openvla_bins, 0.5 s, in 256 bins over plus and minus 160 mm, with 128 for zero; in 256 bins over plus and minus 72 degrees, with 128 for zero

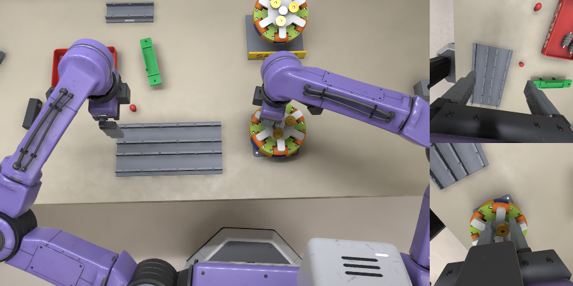R 131 -69 922, 0 28 96, 21 -94 28, 32. L -216 -69 840, 0 29 96, -3 -96 29, 94. Base. Camera 963, 0 -29 -96

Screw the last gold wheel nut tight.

128 126 129 128 139 165 57 128 128 128 128 128 128 255 128 128 128
